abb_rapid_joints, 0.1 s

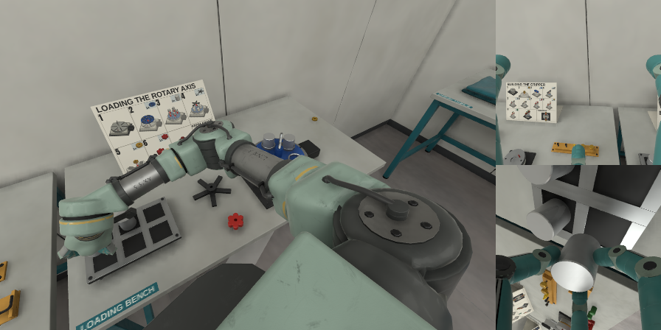R joints 73 15 -93 98 -158 83 99, 548 49 116, 44 23 -87, -78 57 -25, 41, tips 0 -30 146, 22 13 145, -25 16 146. L joints 27 96 18 137 -134 65 -26, 441 370 634, 99 -10 -7, -6 -90 43, 142, tips 0 82 147, 71 -41 147, -71 -41 147. Torso joints 438. Base. Head -46 46. Camera 82 -55 674, 48 -50 -72, -72 -70 0
T_ROB_R: MoveAbsJ [72.9,14.7,-93.1,98.2,-158.1,82.7,99.4], vmax, fine, tool0;
T_ROB_R: g_MoveTo 40.5;
T_ROB_R: Set_thumb [0.0,-29.5,146.0];
T_ROB_R: Set_index [21.9,13.0,145.1];
T_ROB_R: Set_middle [-24.8,16.4,145.8];
T_ROB_L: MoveAbsJ [27.4,96.4,18.0,136.7,-134.3,65.4,-25.9], vmax, fine, tool0;
T_ROB_L: g_MoveTo 142.1;
T_ROB_L: Set_thumb [0.0,82.0,146.6];
T_ROB_L: Set_index [71.1,-41.0,146.5];
T_ROB_L: Set_middle [-71.1,-41.0,146.5];
Set_torso [437.6];
Set_base [0.0,0.0,0.0];
Set_head [-45.8,45.8];

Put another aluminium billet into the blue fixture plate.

T_ROB_R: MoveAbsJ [74.4,14.7,-93.0,98.9,-156.9,83.5,99.3], vmax, fine, tool0;
T_ROB_R: g_MoveTo 25.6;
T_ROB_R: Set_thumb [0.0,-14.5,140.4];
T_ROB_R: Set_index [6.0,3.8,137.4];
T_ROB_R: Set_middle [-8.4,3.0,137.8];
T_ROB_L: MoveAbsJ [27.4,96.5,18.0,136.7,-134.3,65.4,-25.9], vmax, fine, tool0;
Set_base [0.1,0.2,0.0];
Set_head [-45.7,45.8];
